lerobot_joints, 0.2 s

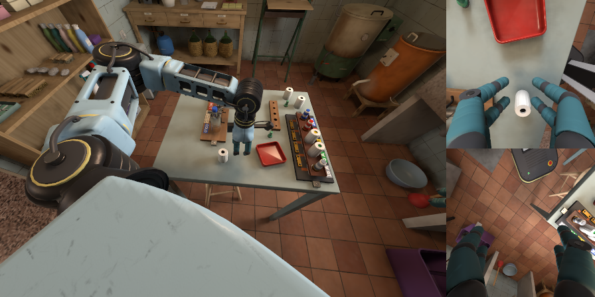R joints 113 76 -90 117 105 -107 -25, 392 -322 253, -1 0 -100, 38 93 0, 112, tips 19 -66 131, 19 66 131, -19 66 131, -19 -66 131. L joints 93 52 -100 122 -93 82 -75, 397 163 83, -1 0 -100, -82 -58 0, 35, tips 19 25 131, 19 -26 131, -19 -26 131, -19 25 131. Torso joints 705. Base. Head 35 57. Camera 114 38 541, 44 31 -84, 57 -82 0
{"right_j1.pos": 112.9, "right_j2.pos": 76.3, "right_j3.pos": -90.2, "right_j4.pos": 116.6, "right_j5.pos": 105.1, "right_j6.pos": -107.1, "right_j7.pos": -25.3, "right_grip.pos": 100, "right_thumb_x.pos": 18.6, "right_thumb_y.pos": -65.9, "right_thumb_z.pos": 131.2, "right_index_x.pos": 18.6, "right_index_y.pos": 65.7, "right_index_z.pos": 131.2, "right_middle_x.pos": -18.6, "right_middle_y.pos": 65.7, "right_middle_z.pos": 131.2, "right_ring_x.pos": -18.6, "right_ring_y.pos": -65.7, "right_ring_z.pos": 131.2, "left_j1.pos": 92.5, "left_j2.pos": 52.3, "left_j3.pos": -99.9, "left_j4.pos": 121.6, "left_j5.pos": -92.8, "left_j6.pos": 82.5, "left_j7.pos": -75.4, "left_grip.pos": 32, "left_thumb_x.pos": 18.6, "left_thumb_y.pos": 25.5, "left_thumb_z.pos": 131.1, "left_index_x.pos": 18.6, "left_index_y.pos": -26.0, "left_index_z.pos": 131.0, "left_middle_x.pos": -18.6, "left_middle_y.pos": -25.9, "left_middle_z.pos": 131.5, "left_ring_x.pos": -18.6, "left_ring_y.pos": 25.4, "left_ring_z.pos": 131.2, "t1.pos": 705.0, "forward.pos": 0.0, "left.pos": 0.0, "turn_left.pos": 0.0, "pan.pos": 35.0, "tilt.pos": 57.0}

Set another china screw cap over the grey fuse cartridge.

{"right_j1.pos": 112.9, "right_j2.pos": 76.4, "right_j3.pos": -90.2, "right_j4.pos": 116.7, "right_j5.pos": 105.1, "right_j6.pos": -107.2, "right_j7.pos": -25.3, "right_grip.pos": 100, "right_thumb_x.pos": 18.6, "right_thumb_y.pos": -65.8, "right_thumb_z.pos": 131.2, "right_index_x.pos": 18.6, "right_index_y.pos": 65.7, "right_index_z.pos": 131.2, "right_middle_x.pos": -18.6, "right_middle_y.pos": 65.7, "right_middle_z.pos": 131.2, "right_ring_x.pos": -18.6, "right_ring_y.pos": -65.7, "right_ring_z.pos": 131.2, "left_j1.pos": 92.5, "left_j2.pos": 52.3, "left_j3.pos": -99.9, "left_j4.pos": 121.7, "left_j5.pos": -92.8, "left_j6.pos": 82.5, "left_j7.pos": -75.3, "left_grip.pos": 32, "left_thumb_x.pos": 18.1, "left_thumb_y.pos": 25.9, "left_thumb_z.pos": 131.5, "left_index_x.pos": 18.6, "left_index_y.pos": -25.9, "left_index_z.pos": 131.3, "left_middle_x.pos": -18.6, "left_middle_y.pos": -25.8, "left_middle_z.pos": 131.5, "left_ring_x.pos": -18.6, "left_ring_y.pos": 25.3, "left_ring_z.pos": 131.2, "t1.pos": 705.0, "forward.pos": -0.3, "left.pos": 0.1, "turn_left.pos": 0.0, "pan.pos": 35.0, "tilt.pos": 57.0}
